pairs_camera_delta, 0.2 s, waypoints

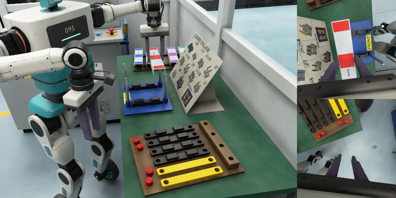R -176 102 775, 4 84 55, -35 52 -78, 38. L 34 -204 1227, 5 83 55, -99 10 -7, 56. Base. Camera 1539, -4 -84 -55

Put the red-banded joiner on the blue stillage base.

R: position x=+0 y=-1 z=+0 rotation rx=+0.0 ry=+0.0 rz=-0.1 | L: position x=-17 y=+9 z=-13 rotation rx=-0.5 ry=-0.5 rz=+0.1 grip=-10 | base forward=+0 left=+0 turn_left=+0.0
